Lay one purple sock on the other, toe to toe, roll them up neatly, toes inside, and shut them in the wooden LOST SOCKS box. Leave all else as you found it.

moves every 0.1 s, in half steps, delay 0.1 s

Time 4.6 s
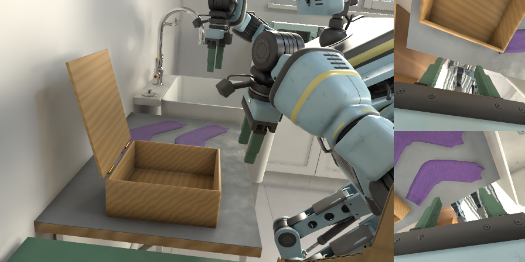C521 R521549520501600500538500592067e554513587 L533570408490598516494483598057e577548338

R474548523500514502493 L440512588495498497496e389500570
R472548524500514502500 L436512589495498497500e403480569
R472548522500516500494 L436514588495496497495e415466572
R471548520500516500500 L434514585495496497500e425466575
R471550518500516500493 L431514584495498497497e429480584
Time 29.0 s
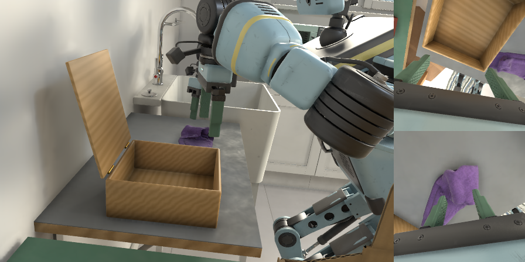C521 R513586506492599490562513578050e547518579 L514558410500600500486500599109e556529351

R515498516
R505500505498500500503
hold
hold
hold
hold
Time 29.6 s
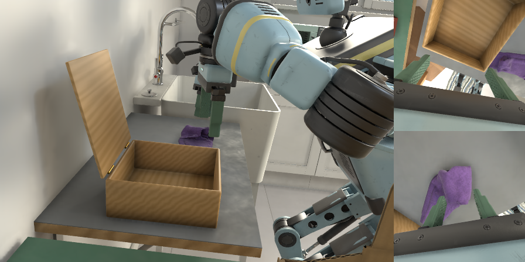C521 R516585509489598486561518577053e552519587 L514558410500600500486500599109e556529351

R495506488503504497540
R489510477505506495540e478494462
R488518472508508492540e474494453
R490524475511510490529
R492532480511512490500
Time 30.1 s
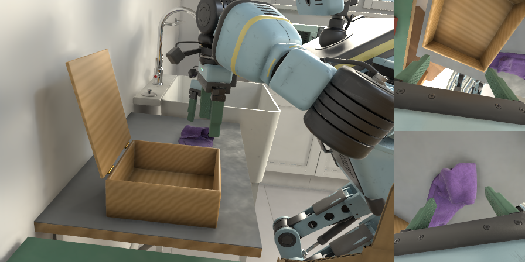C521 R514588504494599491566511575102e548518580 L514558410500600500486500599109e556529351

R495536486510512492500
R498540491510510492500
R499540494508506494500
R499534498505504495500
R500524502503502497478
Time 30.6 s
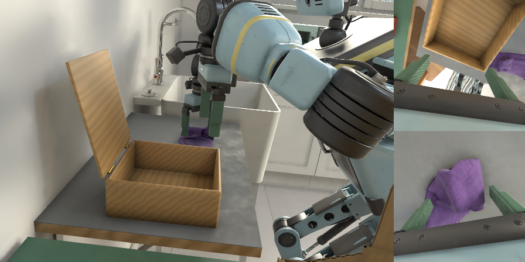C521 R513598501501600500572499569110e542522570 L514558410500600500486500599109e555529351

R504508507508500492500
R510496511513496487460
R511492515519494482474
R510492519522492478490
R510494517524490479490
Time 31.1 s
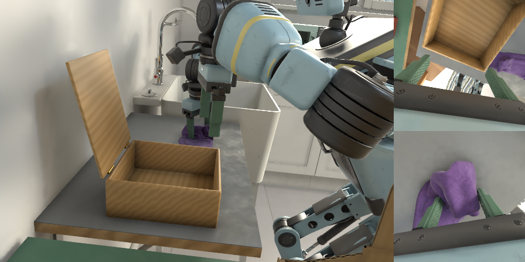C521 R514599504512598512569483570067e540524565 L514558410500600500486500599109e555529351

R509496514524488479490
R507498512524488477490
R507502512525490479490
R506504510525490481490
R503504505523490481490
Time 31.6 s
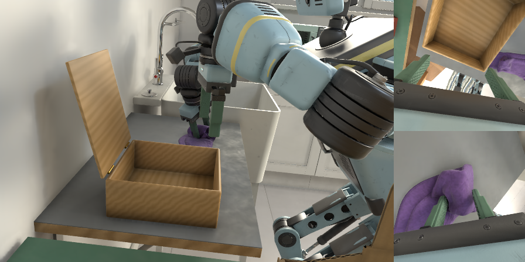C521 R516599507529589536556454569046e537526554 L514558410500600500486500599109e555529351

R500506500525494479490
R494502492525498481492
R489500485510500494500e499506454
R483496477492500508519
R478494472475500519500
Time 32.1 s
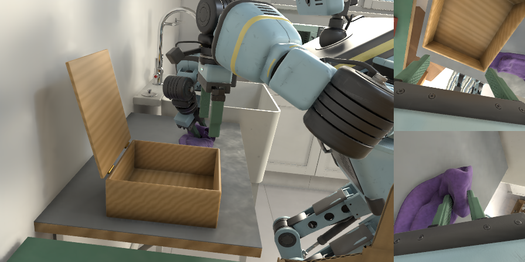C521 R515598505537579549547438563031e536530539 L514558410500600500486500599109e555529351

R477494468465500525520
R476484470462500528500
R479474475462500528500
R487470487467500525500
R496468499472502522497
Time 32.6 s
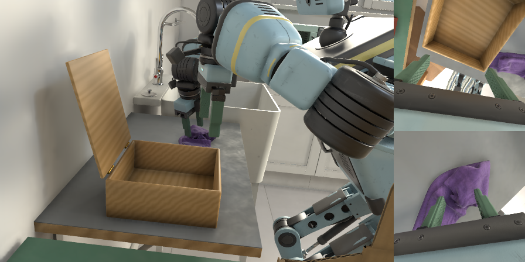C521 R509594498517596522557473577056e537523550 L514558410500600500486500599109e556529351

R504472509472502522500
R508476516470500522496
R514480526470500522500
R518480535473502520500
R520486536478502515500e542496582
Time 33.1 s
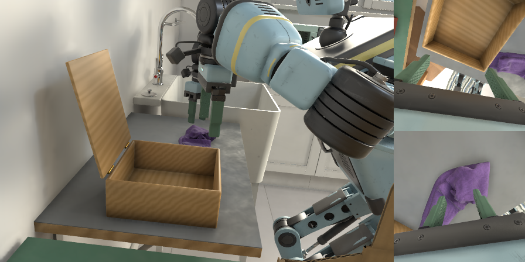C521 R511587502496600495560506579052e544519572 L514558410500600500486500599109e556529351

R518492529486500509500e535496560
R510496517
R503500505500500500500
R500500500500500500500
hold
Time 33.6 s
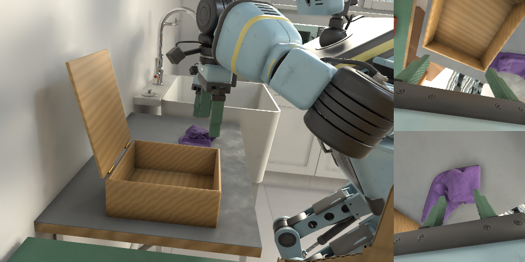C521 R514585507490598486560517578052e551518585 L514558410500600500486500599109e556529351

R500502498500500500524
R496512491505498497500
R490524483510494492500 L500500500
R488536481515492489500
R492542484517490490500
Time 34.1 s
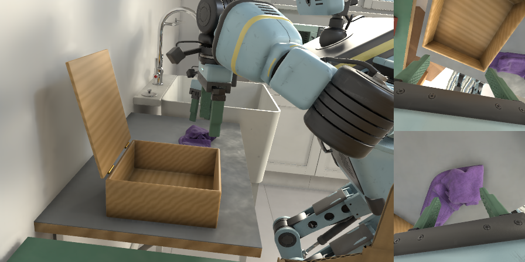C521 R513589505494599491558511580076e549519581 L514558410500600500486500599109e556529351

R496546491517490490500
R499544496514492491500
R500536498510496494500
R500524500505498497478
R504514507503498497500
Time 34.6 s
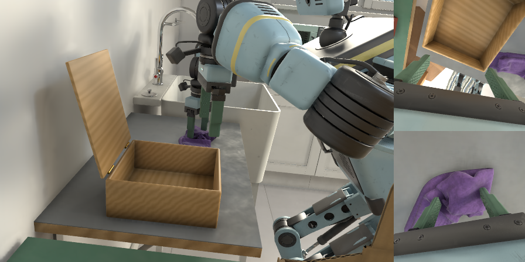C521 R512600503502600503553497585076e542524570 L514558410500600500486500599109e555529351

R507506514503500497490
R510500519505500497490
R512498519507500497490
R512500517509500496490
R510500517512500493490
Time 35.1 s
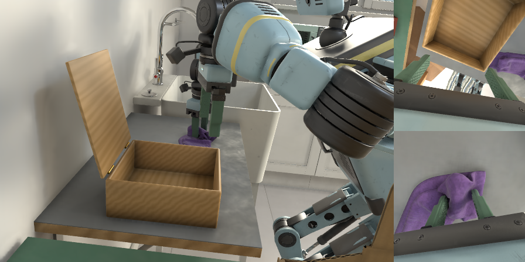C521 R515601507505600508552491585047e542524571 L514558410500600500486500599109e556529351

R507500514515500489490e494492480
R505498512519500488490e490490465
R504498507528500484490
R503498505536500478490
R502500500541500475490
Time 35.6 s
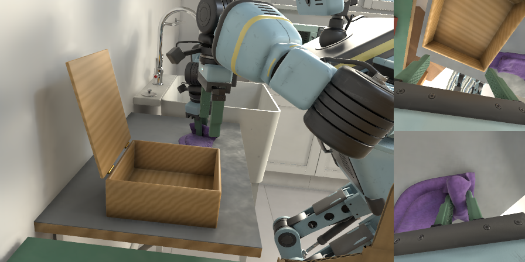C521 R516600510517595527550468581018e540523563 L514558410500600500486500599109e555529351

R500498500543500473491
R500496500543500473492
R500494498540500477500
R500498498526500486500
R500500500510500494496
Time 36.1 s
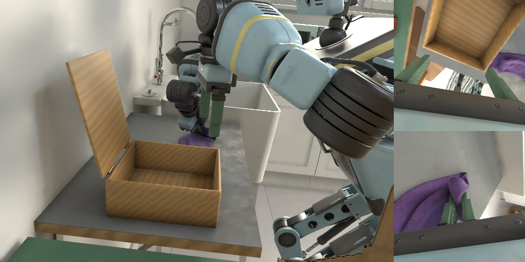C521 R516599510537572559538431561010e536530539 L514558410500600500486500599109e555529351

hold
hold
R497498495502500499500
R494496490505500497514
R493496486498500501500
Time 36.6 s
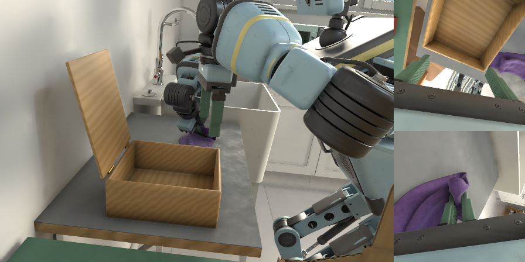C521 R516599509538570561537428559010e535531536 L514558410500600500486500599109e555529351

R491494486486500509524
R486496480471500518500
R482498473459498525515e505464557
R480492471457500527500e507464563
R482484471457500527500e510468568
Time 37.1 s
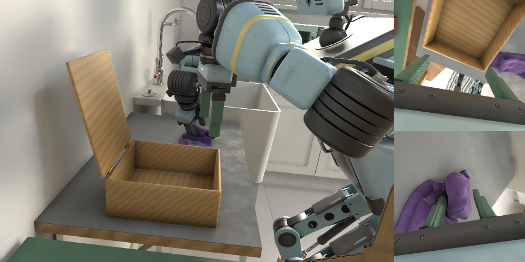C521 R513597504527586543545449573052e536527541 L514558410500600500486500599109e556529351

R490474483461504526500e515466574
R497464495466508523500e520468579
R504466507468510523500
R508472516465510525500
R516478527465510525500
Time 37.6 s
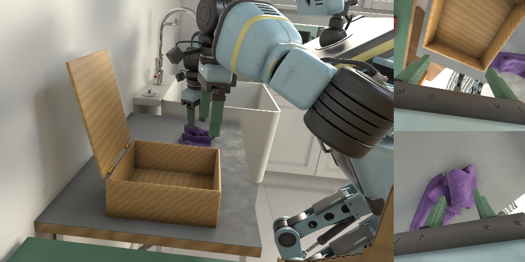C521 R511590502506599510557488581052e541518561 L514558410500600500486500599109e556529351

R522478536466510523500
R526484537473506516500
R523490532483504510500
R512494517
hold
